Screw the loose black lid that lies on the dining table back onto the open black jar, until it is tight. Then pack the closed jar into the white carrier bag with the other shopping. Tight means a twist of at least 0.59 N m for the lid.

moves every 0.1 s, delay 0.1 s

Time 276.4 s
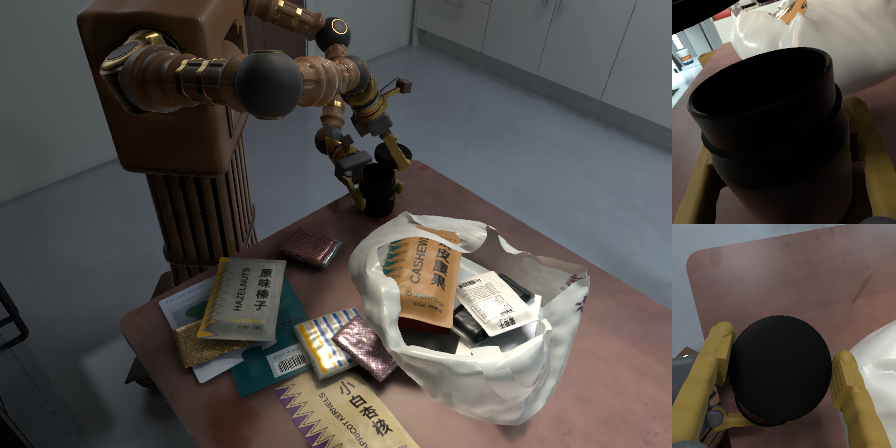C541 R532661486546588510521500402078e472583418 L527684480553514416416500446089e496636590

R491513499
R495510499
R496507499
R496505500
R495503500500500499500
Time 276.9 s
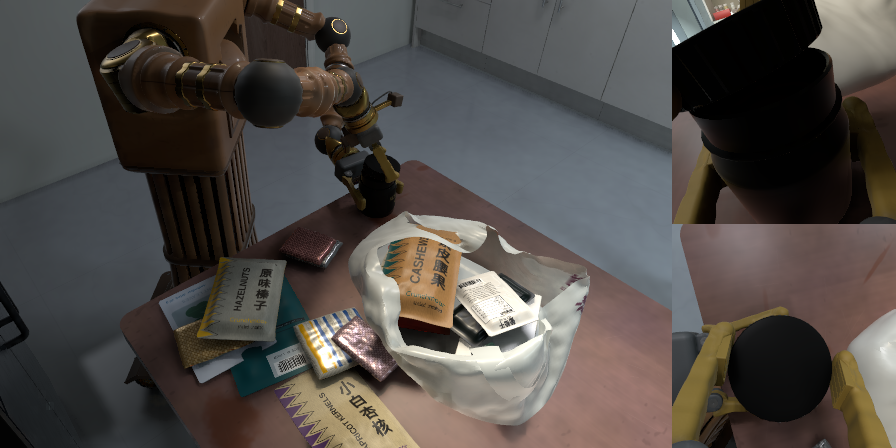C541 R528667485543590509521500402078e472585417 L527684480553514416416500446089e496636590

R494502500500500498500
R494502499501500496500
R494501499501500493500
R495501499502500491500
R496501500502500489500
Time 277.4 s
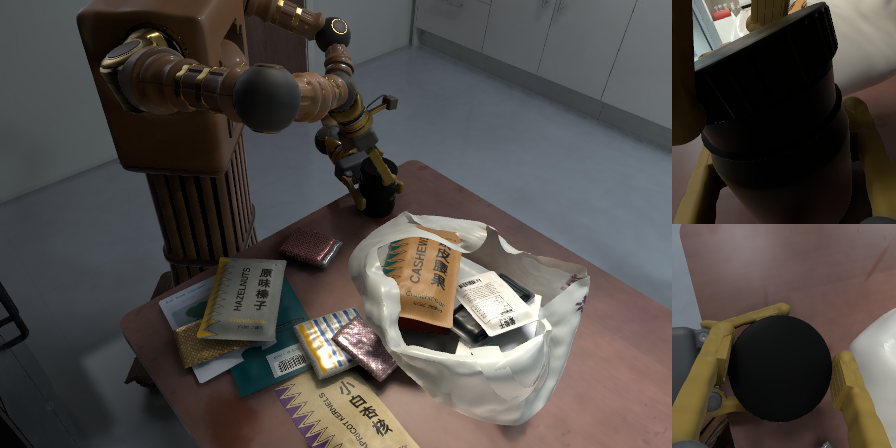C541 R527668485547588510521500402078e471587416 L527684480553514416416500446089e496636590

R498501500502500490500
R499501501502500492500
R499501501501500495500
hold
hold
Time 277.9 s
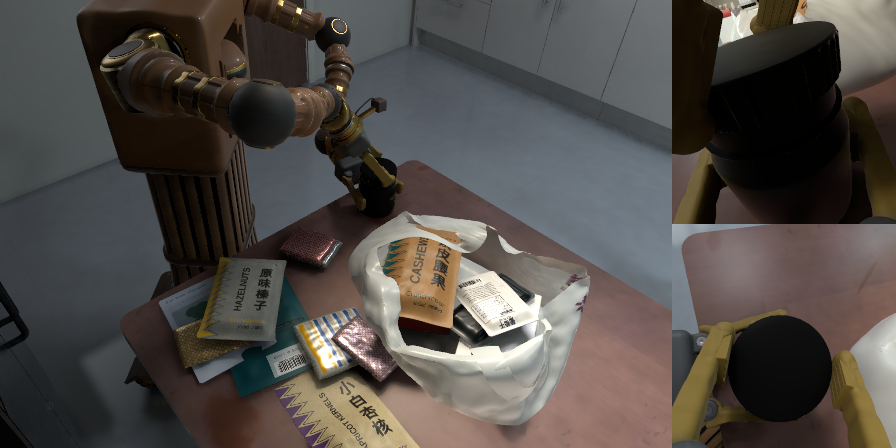C541 R527669485558580512521500402078e470591413 L527684480553514416416500446089e496636590

hold
R498502500
R498503500
R498504500
R498503501500500500518
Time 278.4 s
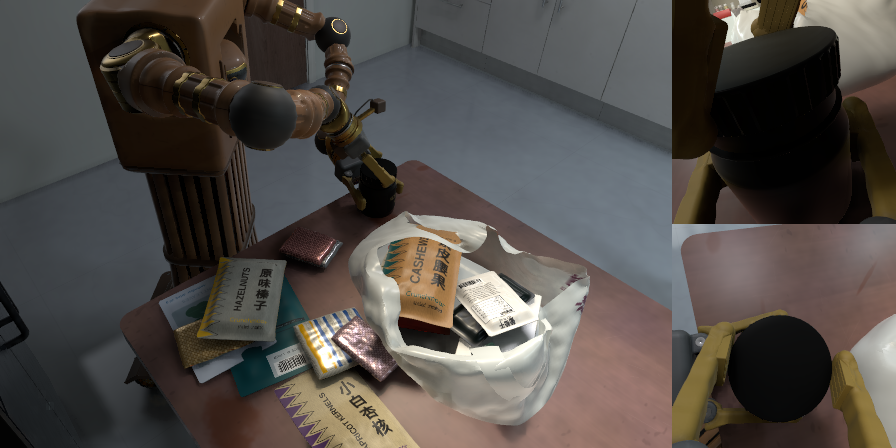C541 R527669485559580512521500402078e470592413 L527684480553514416416500446089e496636590

hold
R498501500
hold
R498500500500500501500
R498501500499500505500
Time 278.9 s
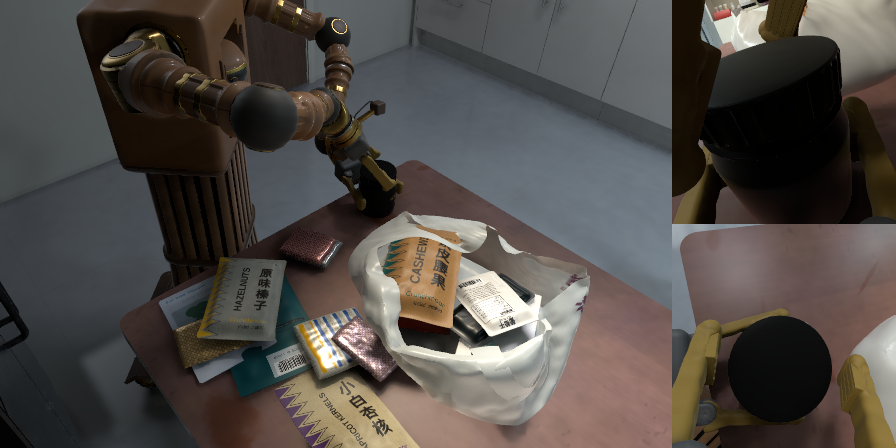C541 R527670485559580512521500402096e470592413 L527684480553514416416500446089e496636590

R497502500497500512500e509492513
R496504499495500521500
R495505500493500529500e518485528
R494505500492500533500e522491534
R493504501492500534500e524502535
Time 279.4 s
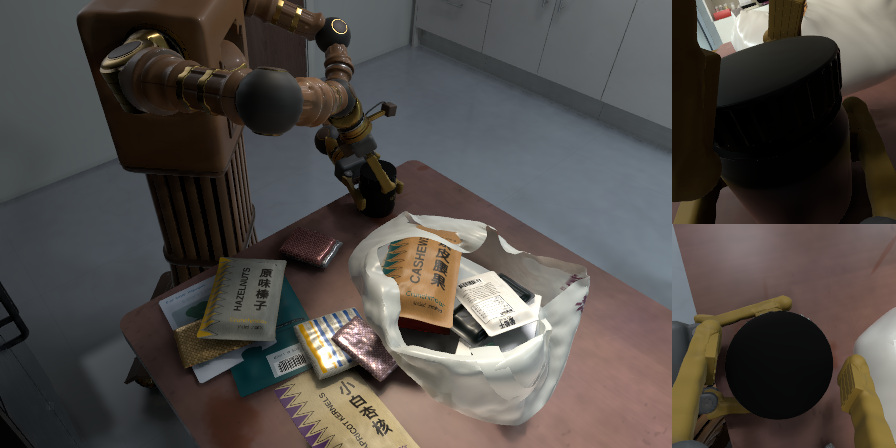C541 R526672484540591508521499402096e473587418 L527684480553514417416500446089e496636590

R493503501494500530500
R493501501496500523460
R495500501498500513460
R496500500499500506460
R497500500499500501460
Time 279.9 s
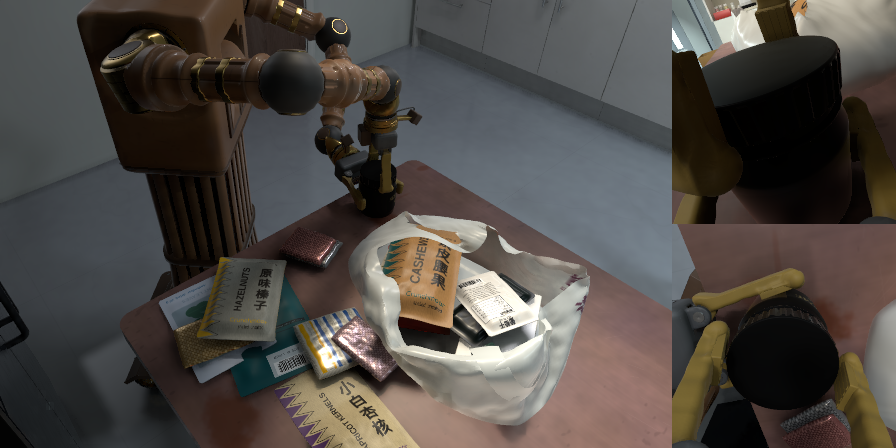C541 R524673484501600500521500402080e480587428 L527684480553514416416500446089e496636590

R497500500500502500490
R498500500500512500490
R498500500500525500490
R498500500500542500500e506505509
R498500500500554500500
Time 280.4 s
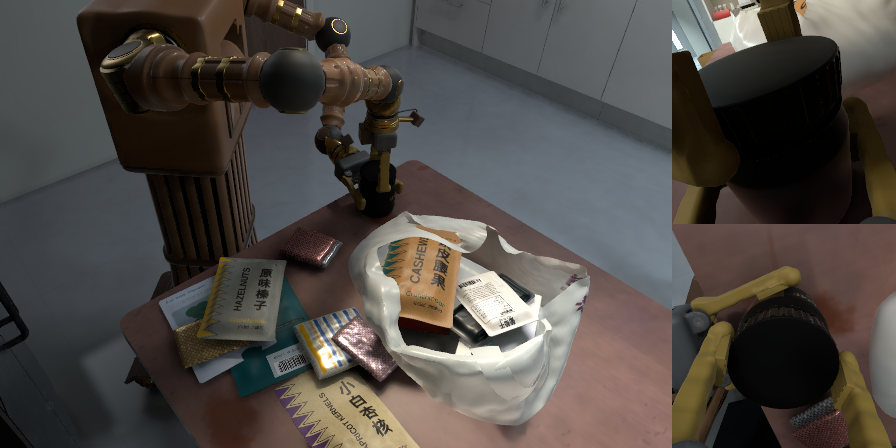C541 R524673484500600500509500400079e480586429 L527684480553514416416500447089e496636591

R498500500500562500500
R498500501500565500500e506502511
R498500501500566500500
R498500501500566500500
R498500501500566500500e506502511
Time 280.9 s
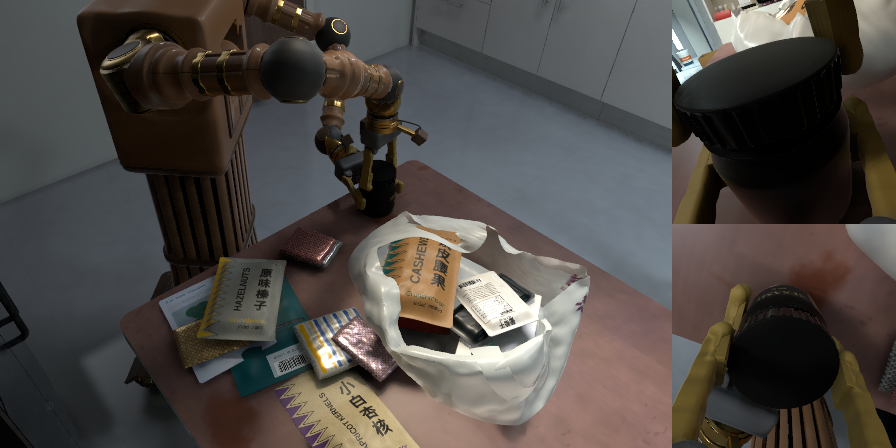C541 R524673484500600499428500431079e480583431 L527684480553514416416500446089e496637591

R498500501500566500500
R499500501500566500500
R499500501500566500500e506500513
R499500501500566499500
R499500501500566499500e506501513
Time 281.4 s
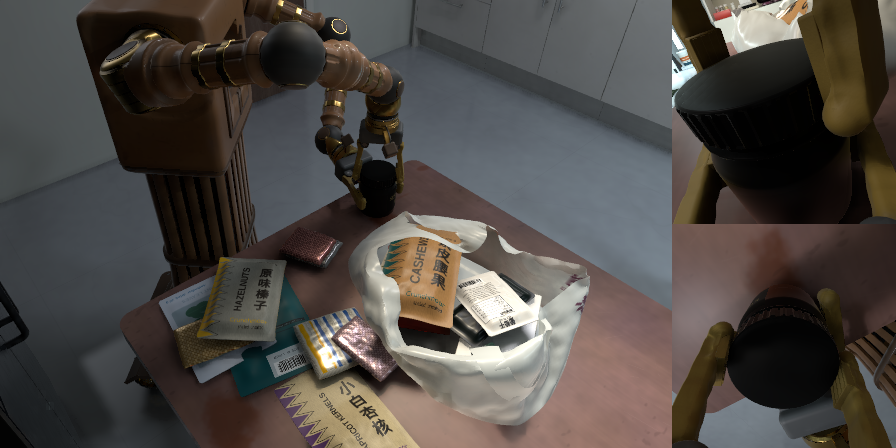C541 R524673484499600500403499524079e480578434 L527684480553514416416499446089e496637591

R499500501500566499500
R499500501500566500500
R500500501500566500500e507500516
R500500501500566500500
R500500500500566500500
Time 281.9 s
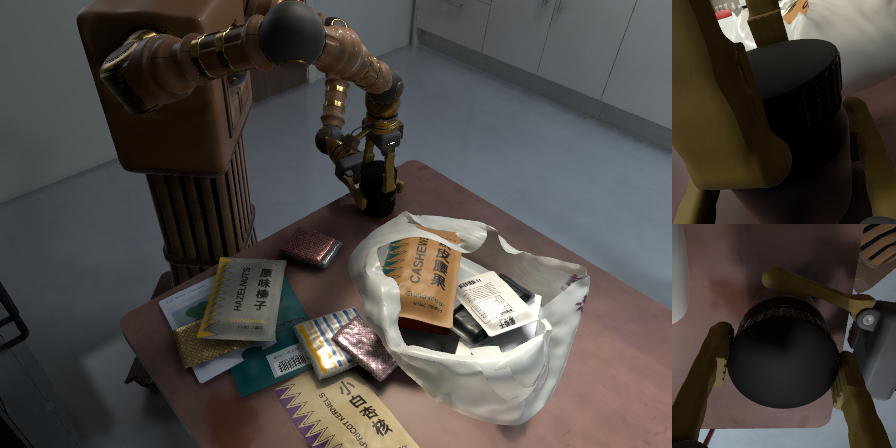C541 R524674484499600500468499595079e480573438 L527684480553514416416499446089e496636591

R500500500500566499500e506499518
R499500500499566499500
R500501500499566500500
R499501500500566500500e506501521
R499500500500564500500
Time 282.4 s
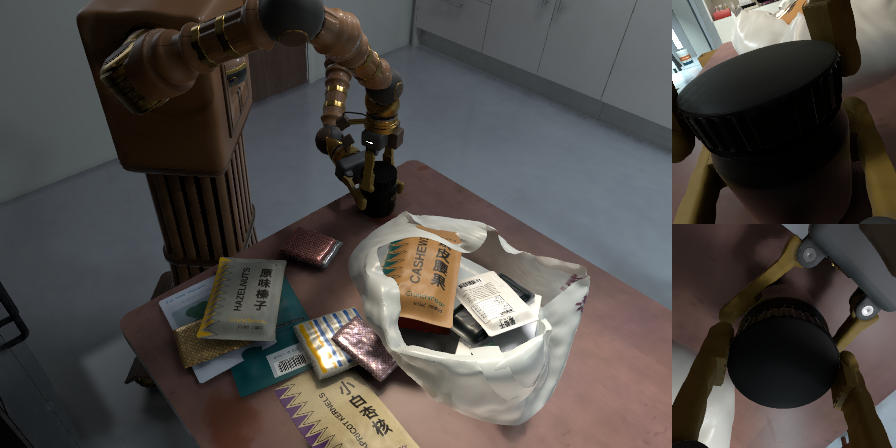C541 R524674484500600500563500578079e479567446 L527684480553514416416499446089e496636590

R499500499500555500500
R499500500500544500500e507506515
R499500502500528500500 L499498499500498499490
L500499499500498499490
L501499499501498499490
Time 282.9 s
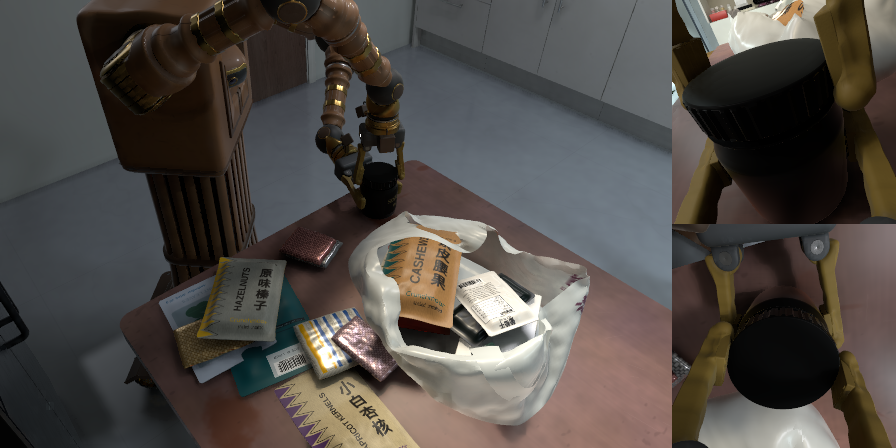C541 R524674484500600500599500515079e479562453 L526684480551514415415499448084e496636591

R497501502500504500500 L501499499501497500490
hold
hold
hold
R497501502500502501500
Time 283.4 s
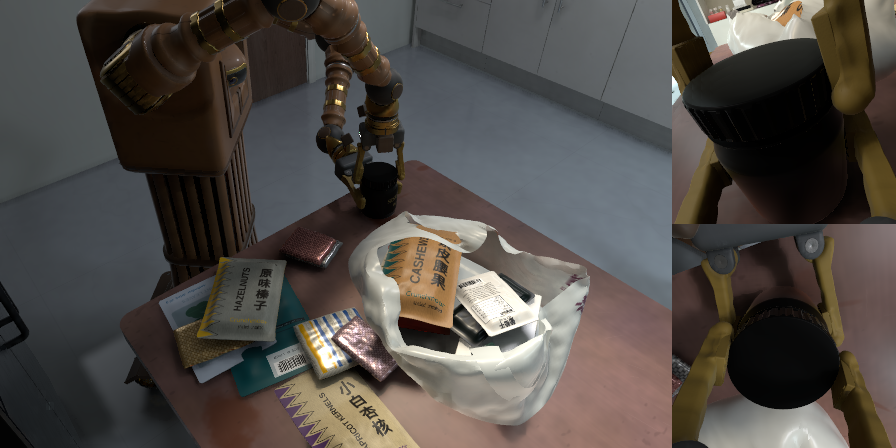C541 R524674484501600500599499512079e479562454 L526684480551514415414500449084e496636591

R497501502500500501517
hold
L500499498
hold
R499499500500502500500
R499499500500509499500
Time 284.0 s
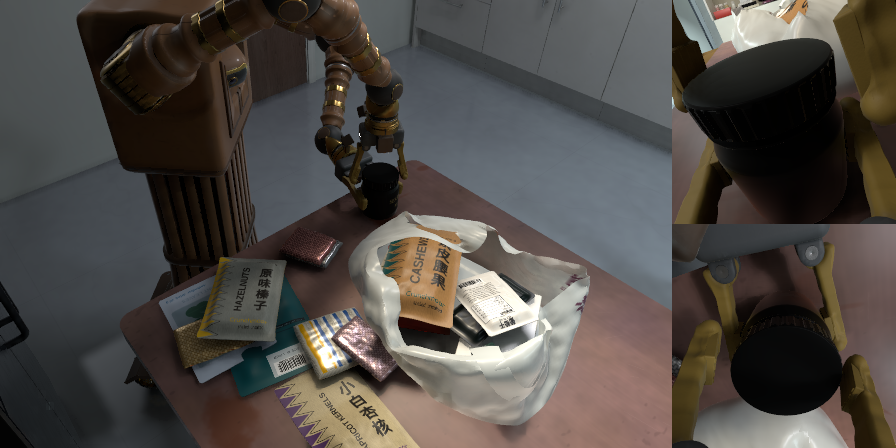C541 R524674484500600500599500512096e479562454 L527684480553515417416500446084e496636590

R499499500500520499500
R498499501502535499500e506508507
R498498501504547499500
R499499502509555497500
R499499503513557493500e498495516
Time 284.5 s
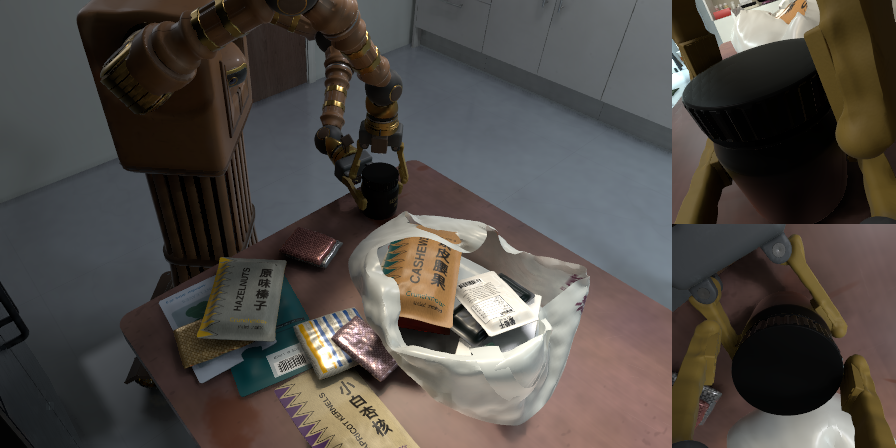C541 R524674484501600502597500476096e478560457 L527684479553515417416500446084e496636590

R500498503517556487500e495491522
R501497502518554480500
R502498500518551473500e499498512
R502498498515547470500e506508496
R500498496510539472500e513518484
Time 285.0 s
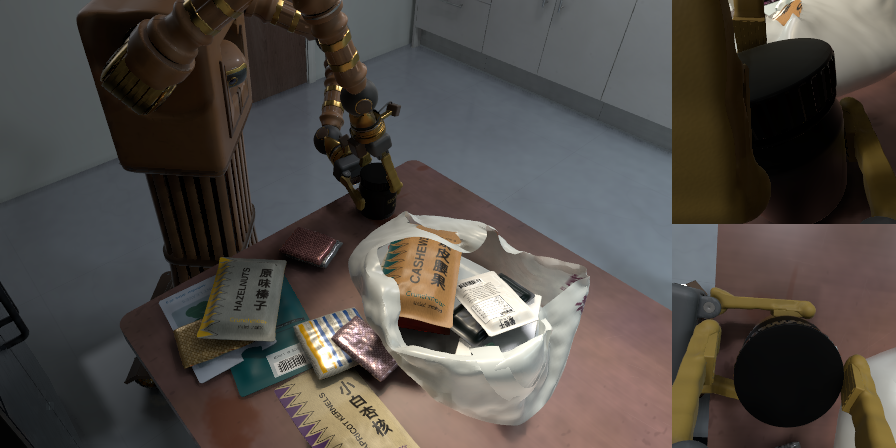C541 R526673486531594516547500412097e473553466 L526684479552514416415501447084e496636590

R497499496505529478460e517524479
R498499498502517486460e515521485
R498499499501507494460
R497501503501502499460
R497501504501500500490
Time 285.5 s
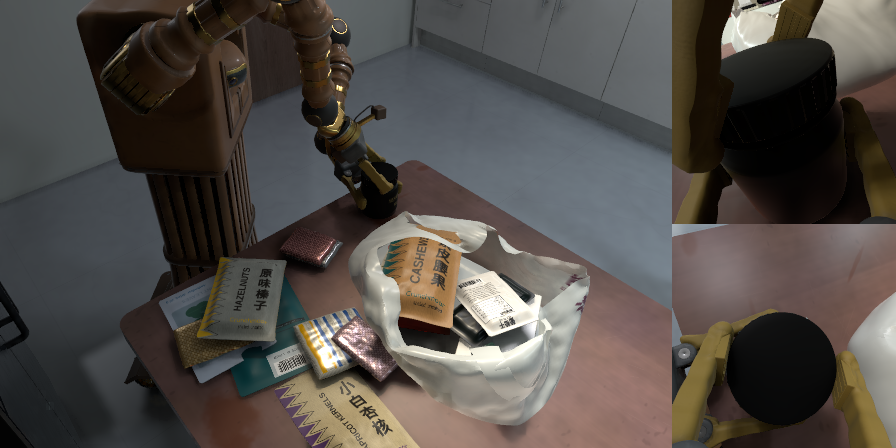C541 R527672484562579504507499400079e476557459 L526684480553514416415500447084e496636591

R497501504501500500490
R497501504501500500490 L500499498500499500500
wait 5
L499499501500500500500
hold
hold
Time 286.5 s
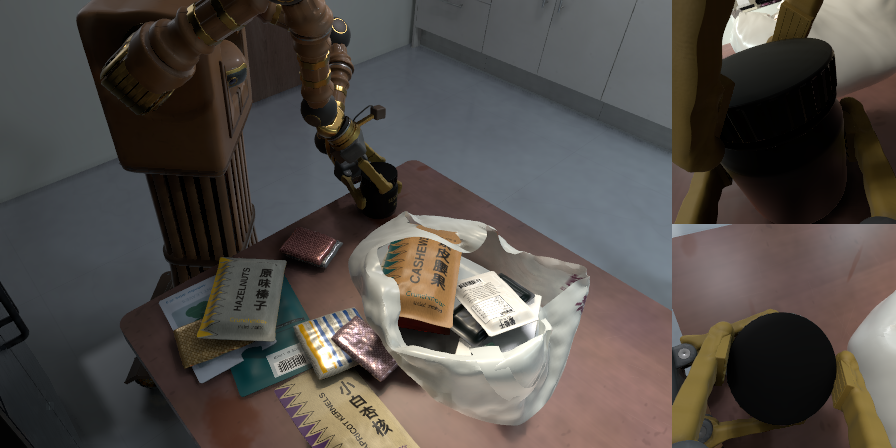C541 R527672484562578504507499400079e476558459 L526684480552514416415500447084e496636591

hold
L499499499
L499499501500500500500
R497501502500499501500
hold
L499499500
R497501502 L499499500500500500516
hold
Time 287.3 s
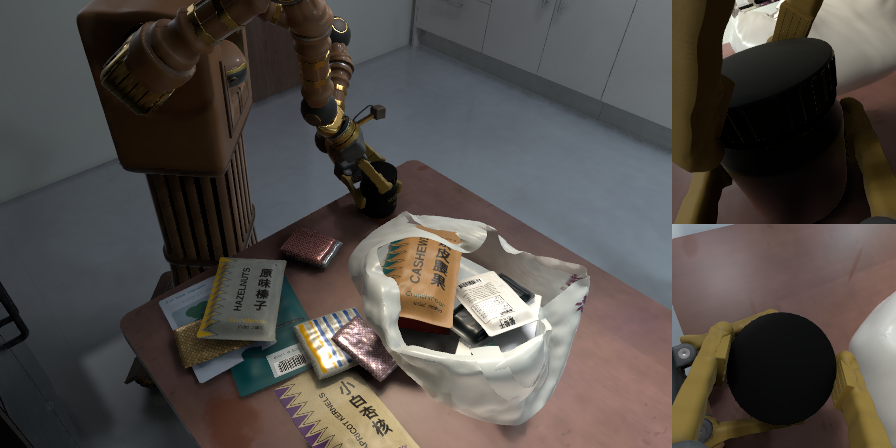C541 R527672484562578504506500400079e476558459 L526684480552514416415500447084e496636591

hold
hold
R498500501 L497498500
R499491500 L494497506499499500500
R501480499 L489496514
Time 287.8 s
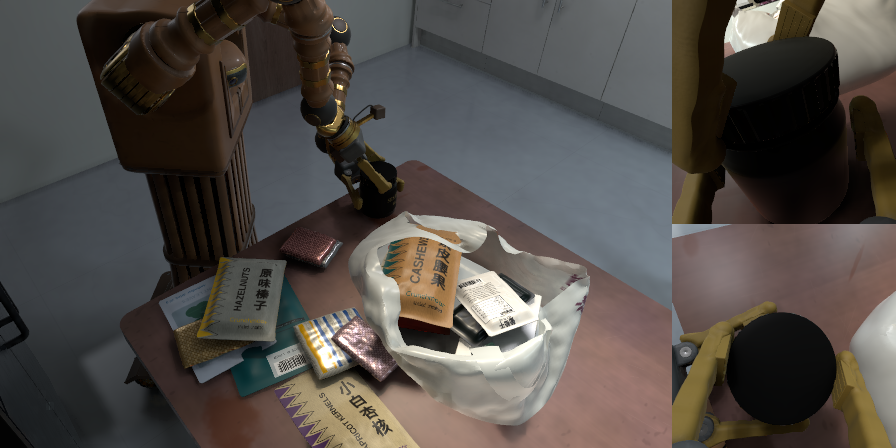C541 R527672484561579504507500400079e476557459 L526684481552514416415500447100e496636591

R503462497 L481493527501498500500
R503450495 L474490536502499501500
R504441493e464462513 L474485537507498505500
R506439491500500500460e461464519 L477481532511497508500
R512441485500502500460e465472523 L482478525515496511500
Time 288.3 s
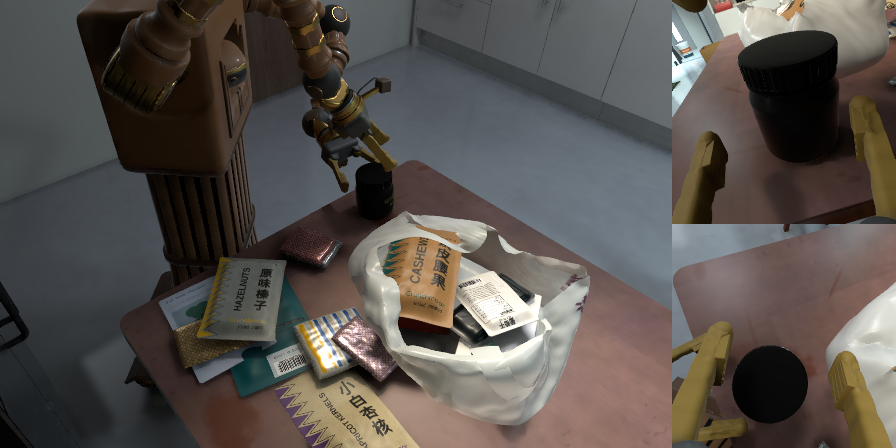C541 R529654482561579504507500400080e465544460 L518680493554520418416500445100e496633602

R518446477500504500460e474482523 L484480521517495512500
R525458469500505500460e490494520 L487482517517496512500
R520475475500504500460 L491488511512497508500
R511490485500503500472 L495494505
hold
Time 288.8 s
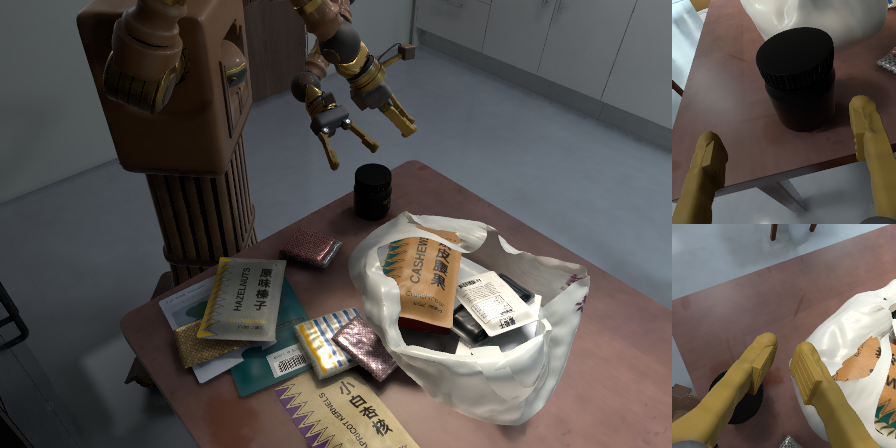C541 R537636472561579502503500400004e450534467 L513673502553545428420500440100e501612604

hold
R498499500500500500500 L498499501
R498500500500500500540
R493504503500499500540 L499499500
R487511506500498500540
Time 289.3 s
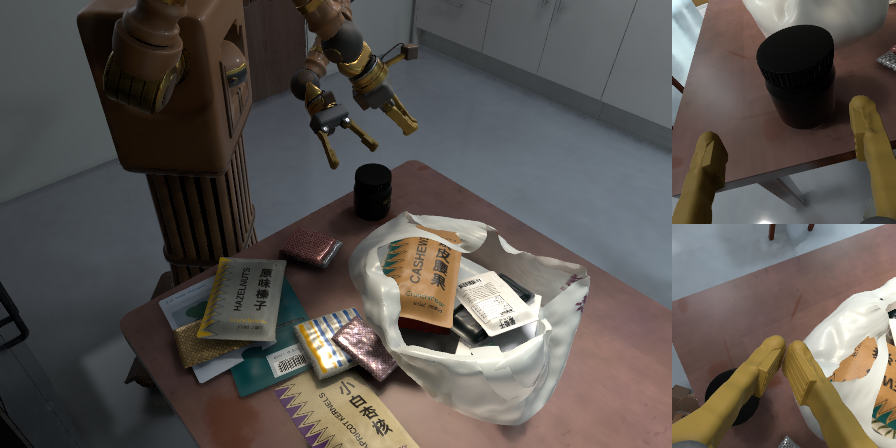C541 R537635472561579501502500400007e450534467 L513673502553545429420500440100e501610604

R478520511500497500540
R470529515500496500540
R465534518500495499540
R464535518500495499532
R468530516500495500500
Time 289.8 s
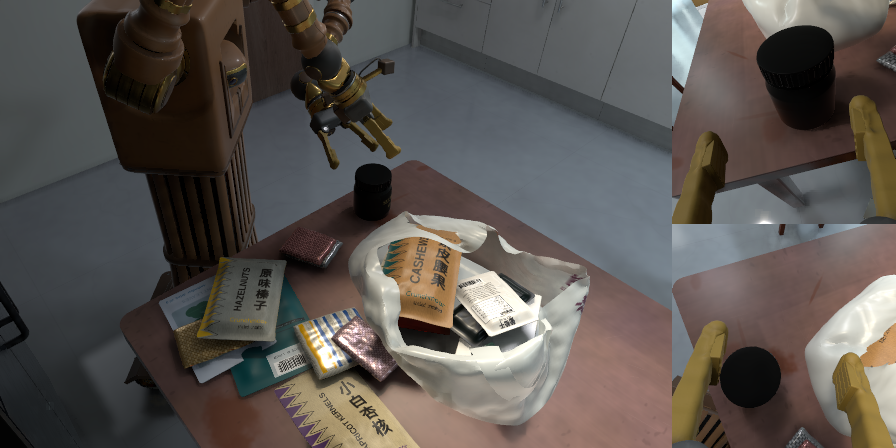C541 R527646478562579504507500400097e453536460 L513673502553545429420500440100e501610604

R474524513500496500500
R483515509e520516499
Re515511502
hold
hold
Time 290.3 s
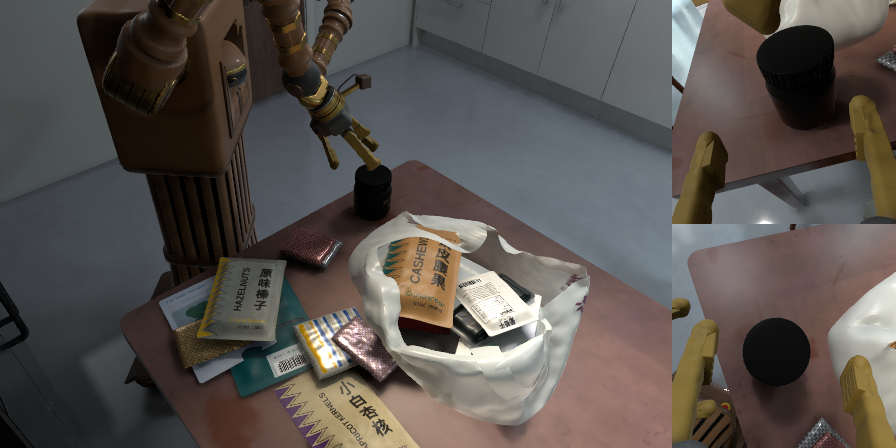C541 R519654482562579507512500401100e460542455 L513673502553545429420500440100e501610604

hold
R502509500
R506518501
R509527501
R510530501
R507529500e531533500
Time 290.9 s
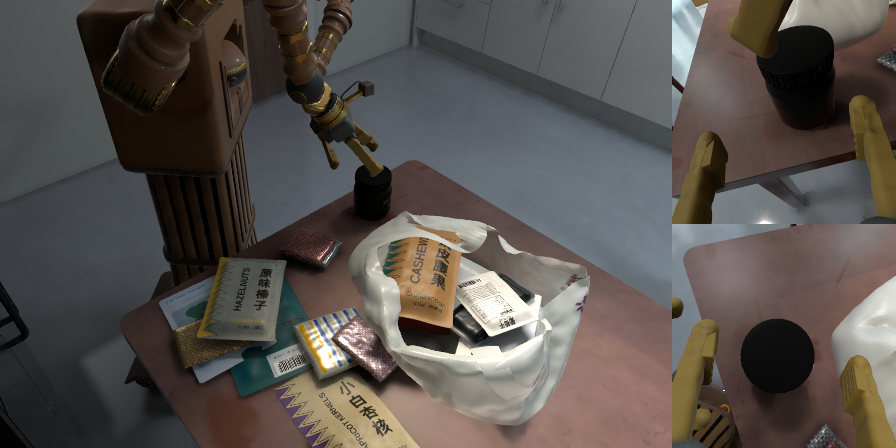C541 R521660482561579507512500401100e465546454 L513673502553546429420500440100e501610603

R504527500e527531500
R502523500e522528501
R501521501e519526500
R500513501e514519501
Re509513501
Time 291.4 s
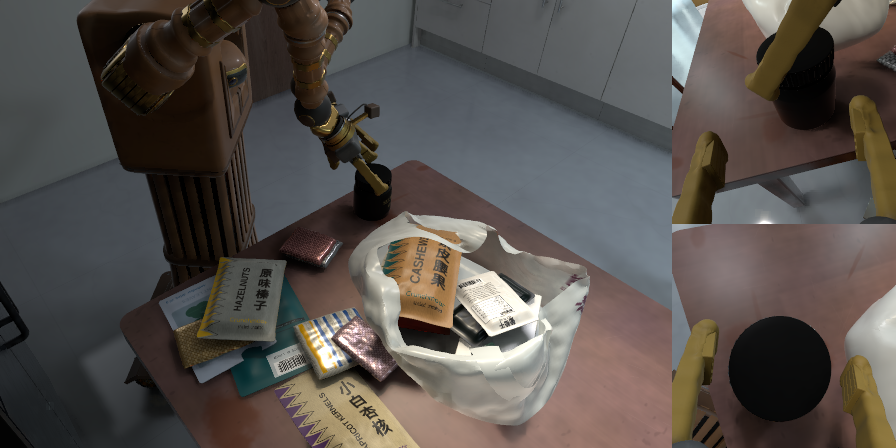C541 R524671482561579507512500401100e475557453 L513673502553546429420500440100e501610603

hold
R498500500500500500460
R498500500500500500460
R499500500500500500460
R498499500500500500460
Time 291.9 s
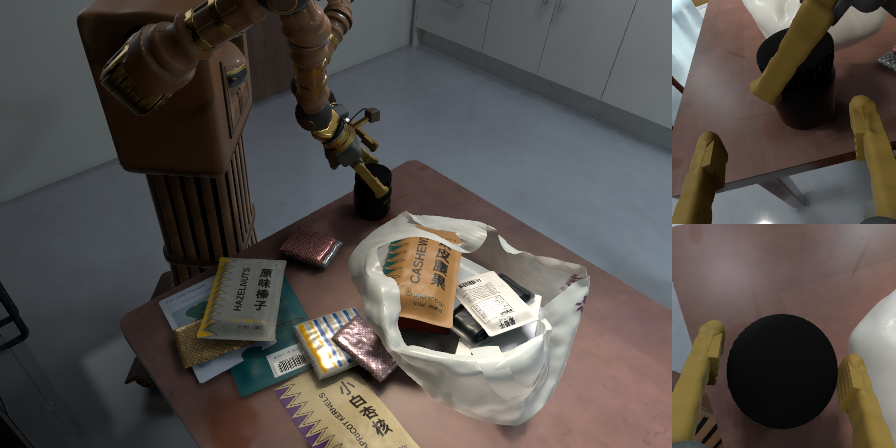C541 R524673482561579507512500401083e476559452 L513673502553545429420500440100e501610604

R498499500500500500490
R498499500500500500490
R499499500500500500490
hold
hold
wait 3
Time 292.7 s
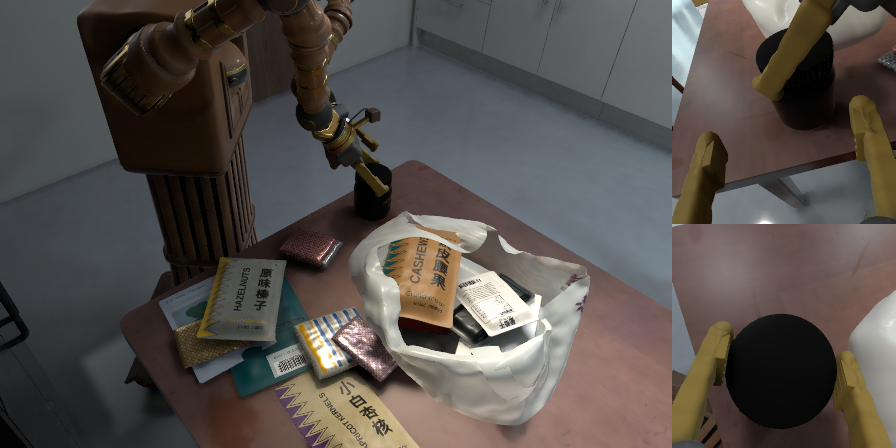C541 R524673482561579507512500401080e476559452 L513673502553545429420500440100e501610604

R499489499
R500476497
R502460495e478471507
R504448494e469463511
R506441493e463460516
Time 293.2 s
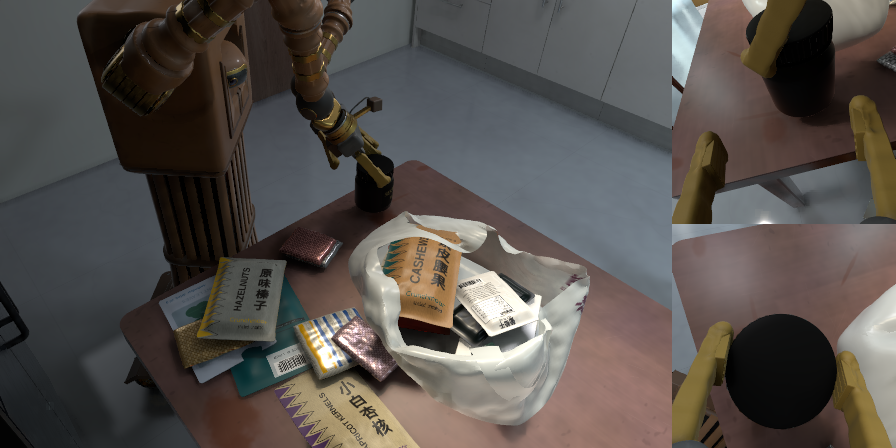C541 R525664481561579507512500401080e471553452 L513673502553545429420500440100e501610604

R508438490500501500500e461463520
R513441485500502500500e465471523
R520446477500504500500e475480525
R528458468500507499500
R535470461500509499500
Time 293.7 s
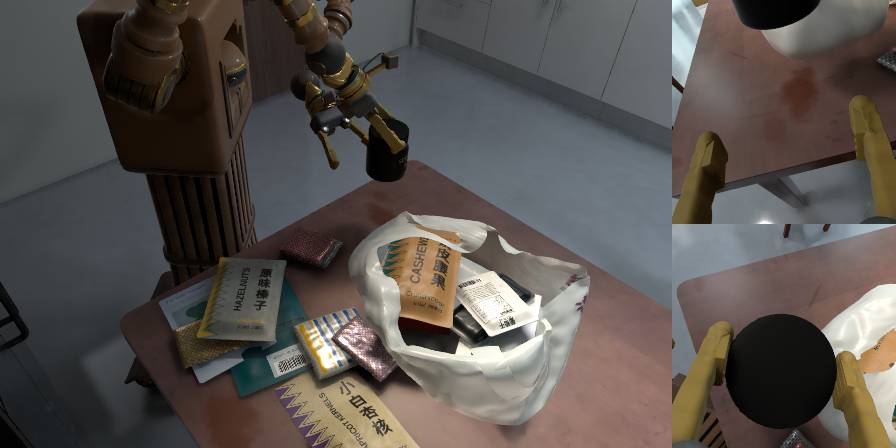C541 R531639475561579506509500400080e451535459 L513673502553545429420500440100e501610603

R539483456499511499500
R541491454499512500500
R540495454499512500500
R538496456500511499500
R532497463500509499500
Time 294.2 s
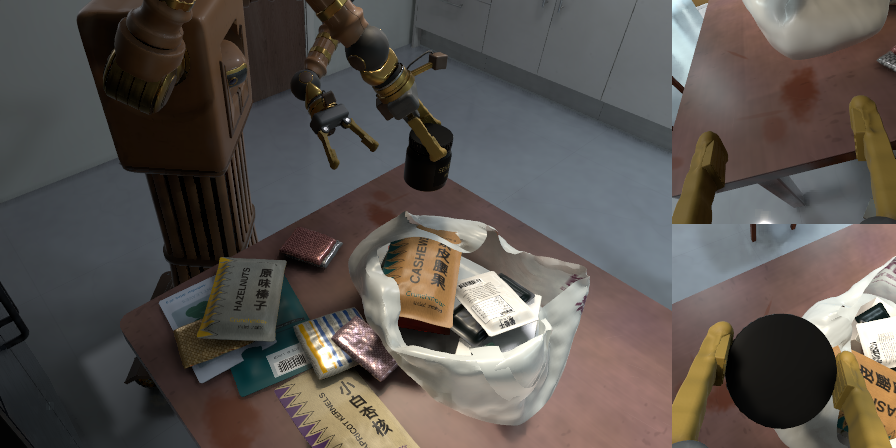C541 R549633455561579496493500400080e454536465 L513673502553545429420500440100e501610603

R523498472499507499500
R512498484
R504498493
R499499497500501499500
hold
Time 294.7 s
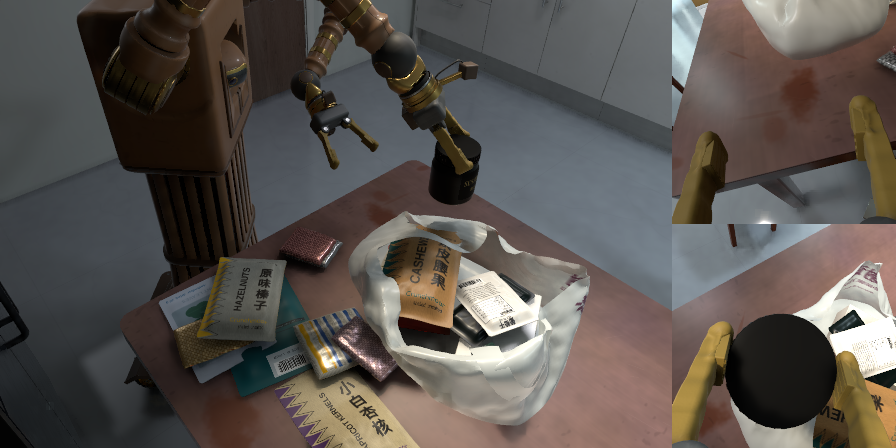C541 R557632446561579491486500401080e461541466 L513673502553545429420500440100e501610603

hold
R498499500
R499499498
R503499488500502500500
R508500476500505500500
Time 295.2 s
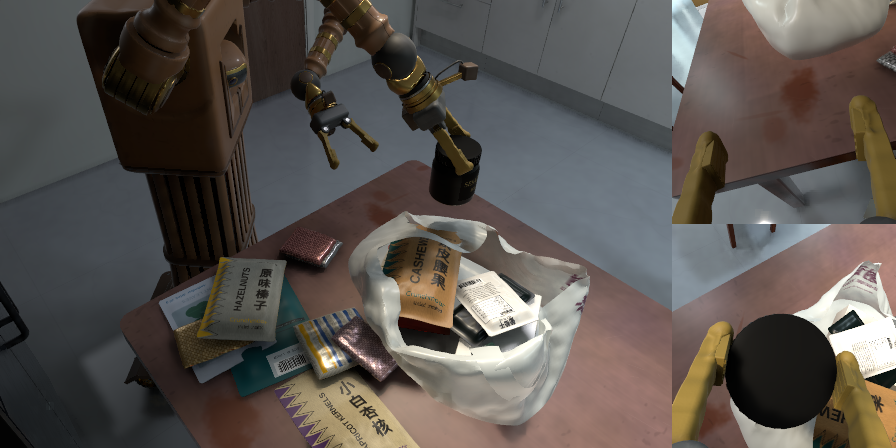C541 R558633446561579491485500401080e461541466 L513673502553545429420500440100e501610603

R515500460500508500500
R519501448500509500500
R523500440500511500500
R523501438500511499500
R521503443499511499500
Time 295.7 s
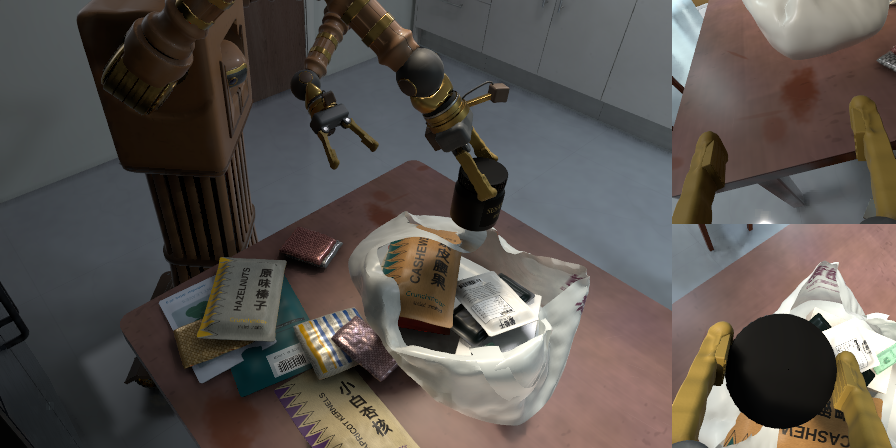C541 R566633426559579484473501404080e469548463 L513673502553546429420500440100e501610604

R517507451499509499500
R510517466499506499500
R504528481499504499500
R500534496
R499532506
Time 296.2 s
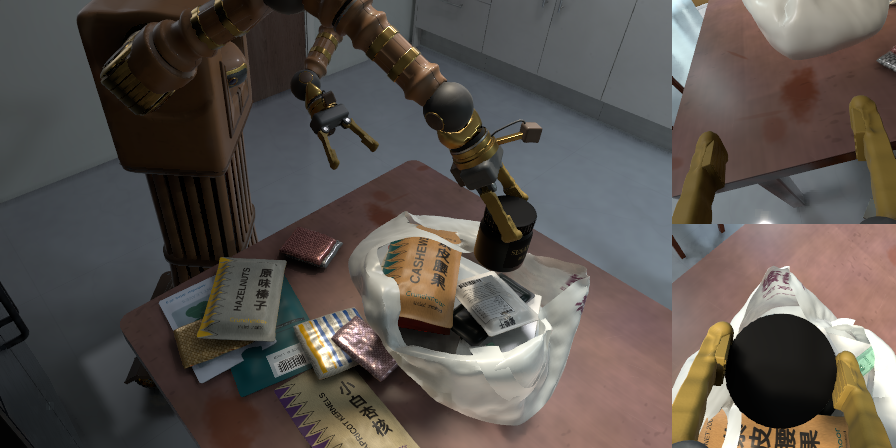C541 R573641409557579477463500407080e478560456 L513673502553546429420500440100e501610603

R499522516
R498512523
R499504527
R499502529
R500502529
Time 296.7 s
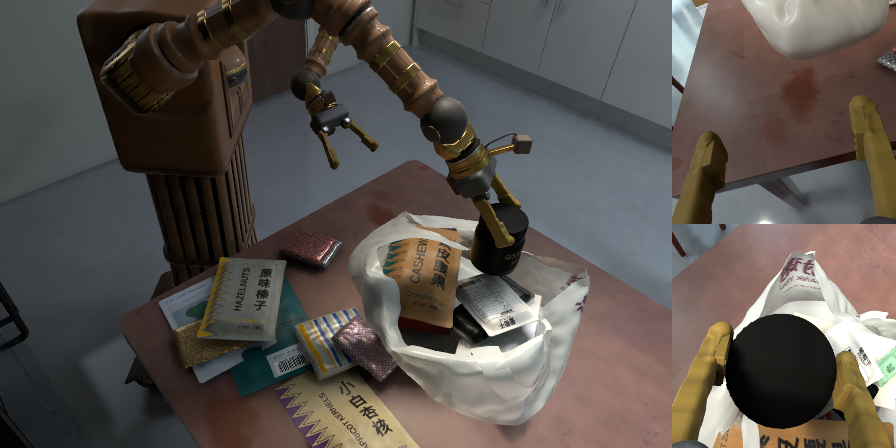C541 R574649418557579477463500407080e481564460 L513673502553545429420500440100e501610603

R500504528501500500500
R499509522
R498517513
R497523505
R497525500
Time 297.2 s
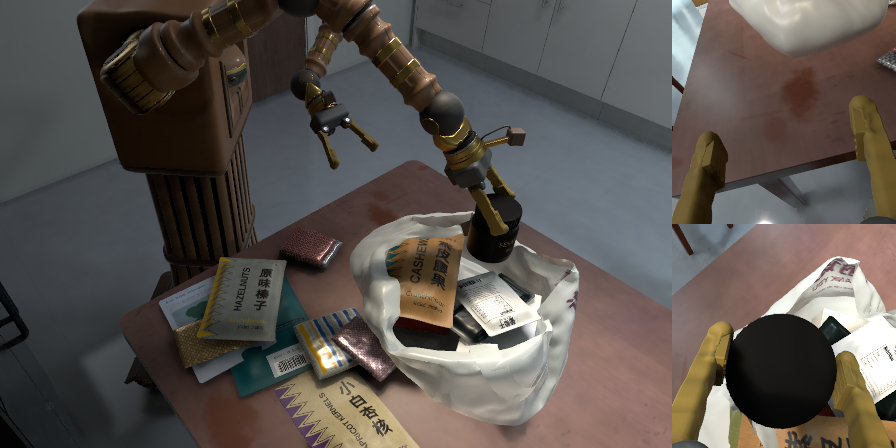C541 R575654428557579477463500407080e482566468 L513673502553545429420500440100e501610603

R496525499
R496526498
R496525498e515537502
R496523498e514536502
R495519498e513534503
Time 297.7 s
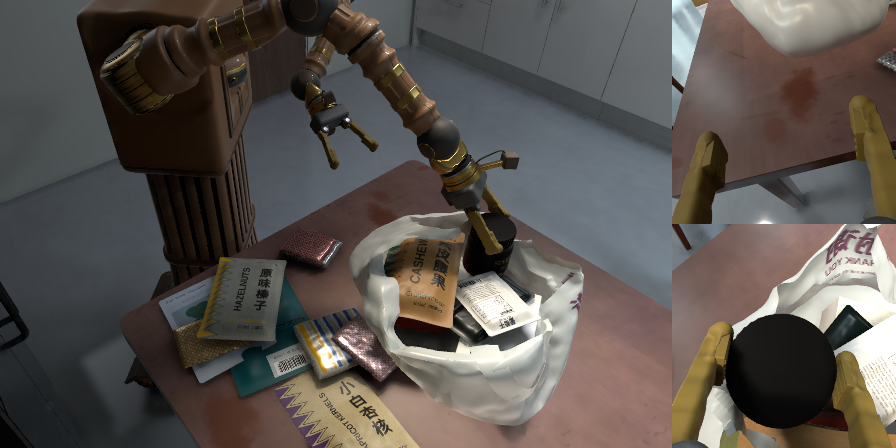C541 R575665428557579477463500407080e485572465 L513673502553546429420500440100e501610603

R495515498e511531502
R495513497e510530504
R495511497e510529503
R495507498e509526504
Re508523505
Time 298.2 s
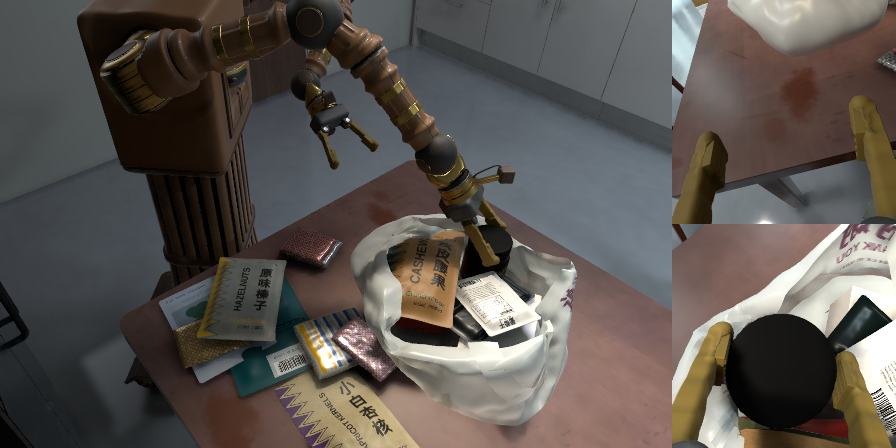C541 R575672428557579477463500407080e487577463 L513673502553545429420500440100e501610604

R495500497
R495499497500501500500
hold
hold
hold
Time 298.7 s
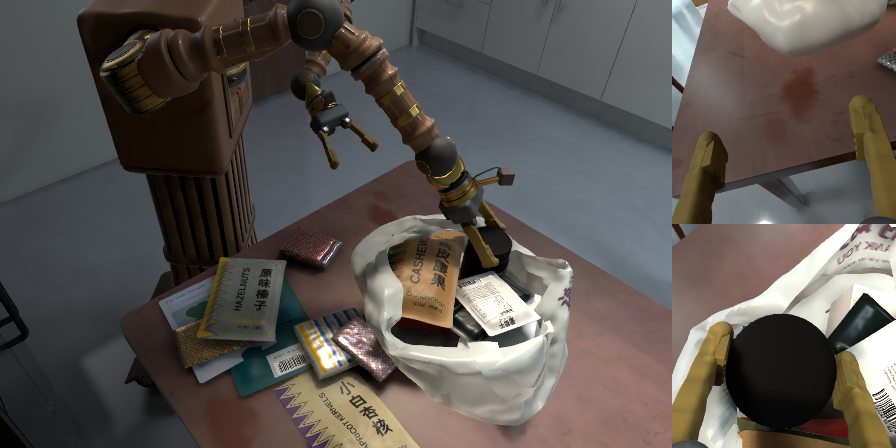C541 R575673428557579477463500407080e487578463 L513673502553545429420500440100e501610604

hold
R495500497500500499512
hold
hold
R495499497500501500500
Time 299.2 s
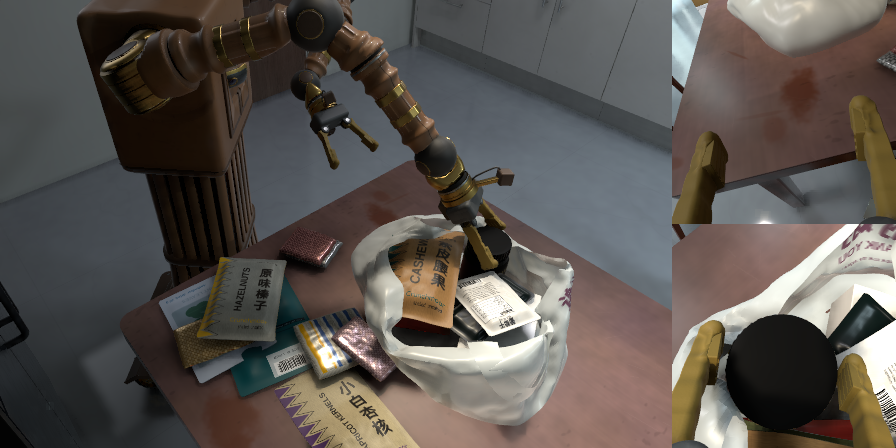C541 R575673428557579477463500407092e487578463 L513673502553545429420500440100e501610604

R495498498
R494491499
R493482499
R490468499
R488458500
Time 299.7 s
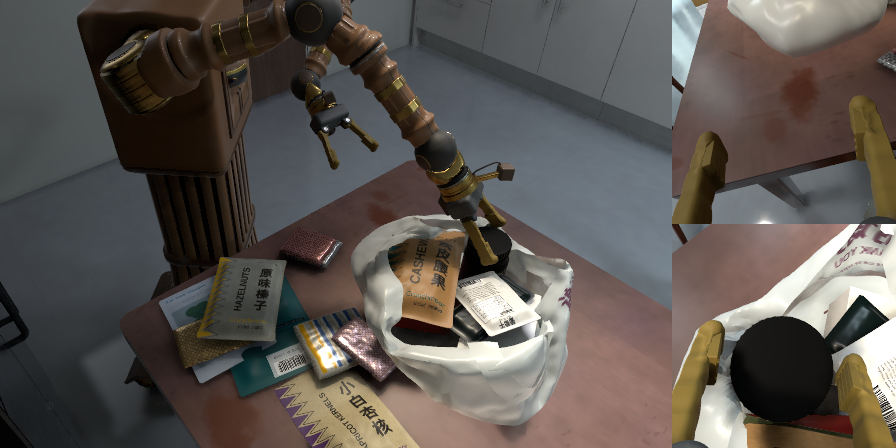C541 R574669428557579477463500407092e487576464 L513673502553545429420500440100e501610603

R487450501e492483516
R486447503500500500500e491483518
R486447503e491485519
R486451503500500500500e493490520
R489460502
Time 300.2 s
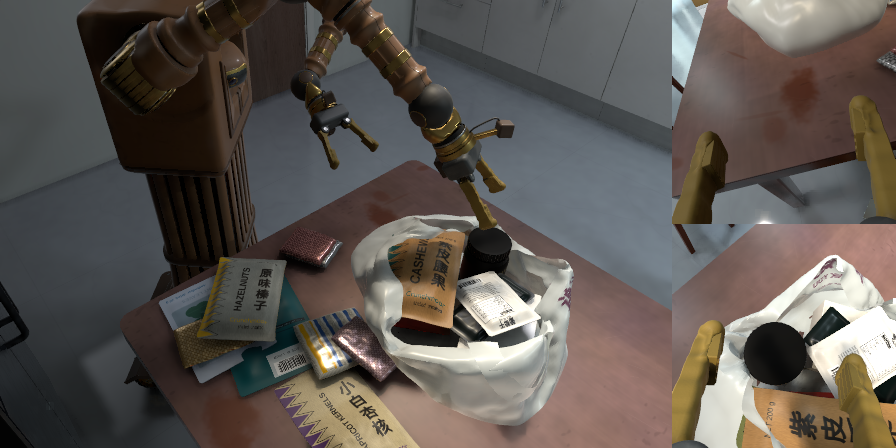C541 R570648430557579477463500407092e479561470 L513673502553545429420500440100e501610603

R491470501
R494483500
hold
hold
hold
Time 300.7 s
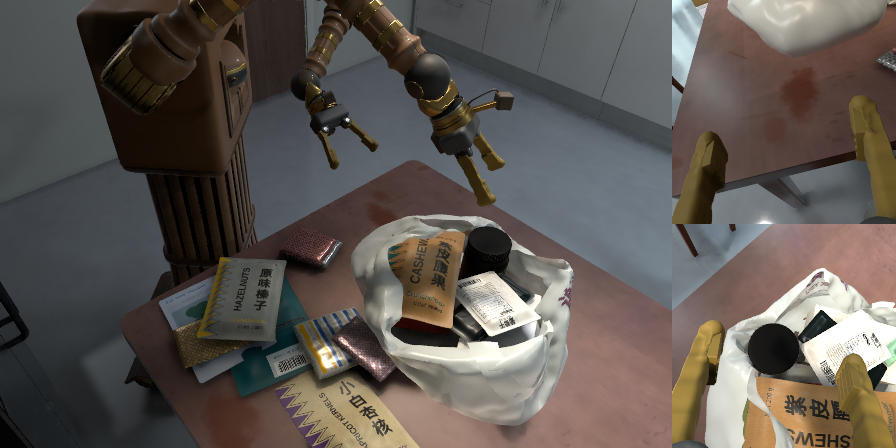C541 R568638431557579477463500407092e474555475 L513673502553545429420500440100e501610603

hold
R497499499
hold
hold
hold
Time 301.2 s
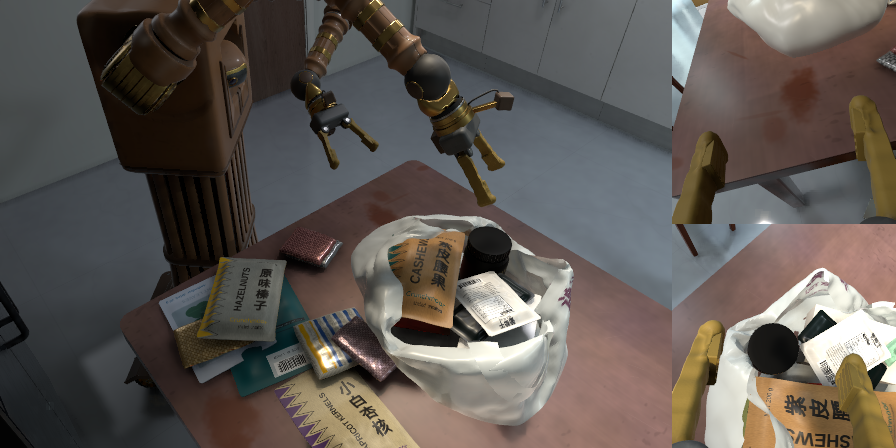C541 R568638431557579477463500407092e474555475 L513673502553545429420500440100e501610603

hold
hold
hold
hold
hold
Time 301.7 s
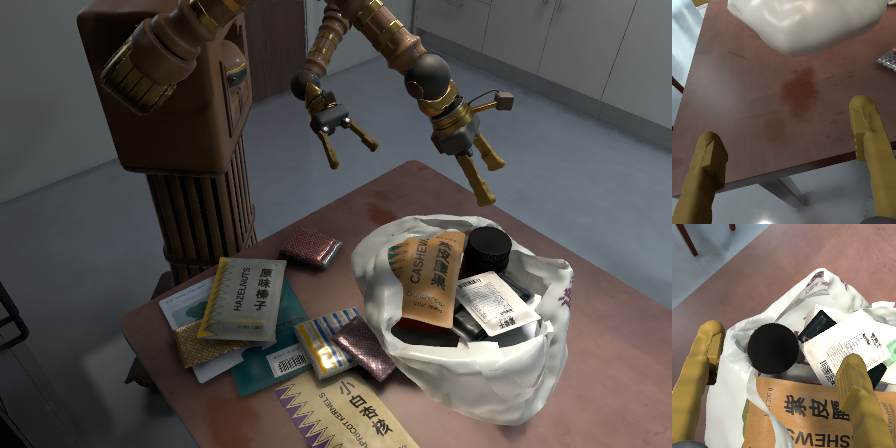C541 R568638431557579477463500407092e474555475 L513673502553545429420500440100e501610603

done
